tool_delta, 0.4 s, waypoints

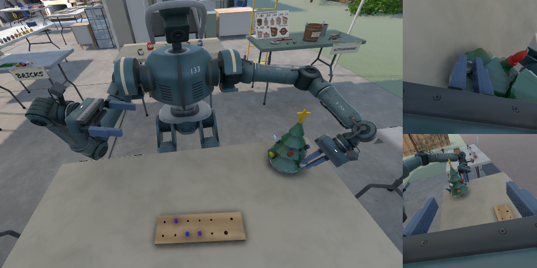R -218 289 405, 99 14 -1, -1 -3 -100, 110. L 381 572 463, -71 70 -5, -59 -55 59, 12. Base. Camera 659, -3 66 75, 100 4 0

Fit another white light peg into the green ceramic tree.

R500500500 L500500500500500500515 B500500500
